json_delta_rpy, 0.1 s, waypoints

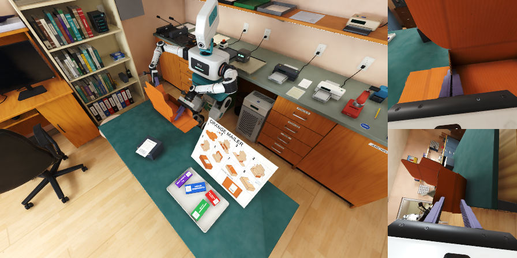R 474 -166 86, 45 86 -25, 0 -27 -96, 49. L 563 139 20, 80 -1 -59, -1 -100 1, 2. Base. Camera 1071 855 920, -45 -46 -77, -70 72 -2

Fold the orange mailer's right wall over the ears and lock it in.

{"right": {"position": {"x": 16.5, "y": 66.1, "z": 0.0}, "rotation": {"roll": -6.7, "pitch": 3.4, "yaw": 5.0}, "grip": 0.56}, "left": {"position": {"x": -1.1, "y": -0.3, "z": -6.0}, "rotation": {"roll": 0.6, "pitch": -0.3, "yaw": -0.4}, "grip": 0.00}, "base": {"forward": -0.1, "left": 0.0, "turn_left": 0.0}}
